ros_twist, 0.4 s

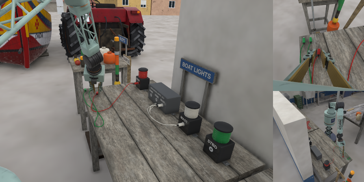R 970 -451 43, 55 -13 -82, -32 -94 -7, 26. Camera -251 -225 599, 83 -36 -42, -39 -92 3

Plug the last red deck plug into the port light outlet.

twist: {linear: {x: 0.010, y: -0.004, z: -0.025}, angular: {x: 0.00, y: 0.00, z: 0.00}}
gripper: {position: 0.026}
